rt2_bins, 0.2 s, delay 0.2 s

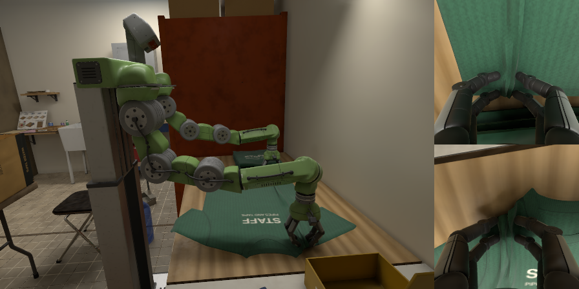R 587 -290 14, 0 -1 -100, -99 11 0, 26, tips 18 -22 145, 18 21 144, -18 21 144, -18 -20 144. L 658 311 14, 0 1 -100, -99 12 0, 24, tips 18 22 144, 18 -18 144, -18 -18 144, -18 19 143. Base. Camera 278 -934 533, 5 97 -25, 100 -6 -5

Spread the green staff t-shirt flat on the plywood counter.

0 128 128 128 128 128 128 233 128 125 130 128 133 130 128 133 130 128 123 130 128 128 128 128 128 128 237 128 131 129 128 123 130 128 123 130 128 133 130 128 128 128
